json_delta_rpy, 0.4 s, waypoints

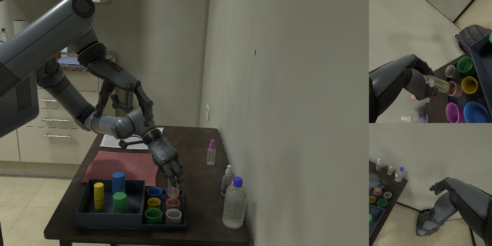R 515 -153 1149, 0 0 -100, 100 0 0, 96, tips 17 -13 122, 29 106 123, 6 107 125, -13 40 67. L 596 85 865, 43 5 -90, -60 76 -24, 27, tips 17 -24 124, 25 -68 125, 6 -68 124, -14 -43 56. Base. Camera 771 -869 1420, -14 93 -35, 98 18 6

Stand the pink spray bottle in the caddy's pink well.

{"right": {"position": {"x": 0.0, "y": 0.1, "z": -0.8}, "thumb": {"thumb_x": 0.0, "thumb_y": 0.3, "thumb_z": 0.1}, "ring": {"ring_x": 0.0, "ring_y": 0.0, "ring_z": -0.1}}, "left": {"position": {"x": -1.0, "y": -2.7, "z": -0.6}, "rotation": {"roll": 0.0, "pitch": 0.1, "yaw": -0.2}, "grip": 0.13, "thumb": {"thumb_x": 1.1, "thumb_y": -9.6, "thumb_z": -2.2}, "index": {"index_x": 0.0, "index_y": 5.0, "index_z": -1.5}, "middle": {"middle_x": 0.0, "middle_y": 4.8, "middle_z": -1.6}, "ring": {"ring_x": 0.2, "ring_y": -0.1, "ring_z": 0.0}}}
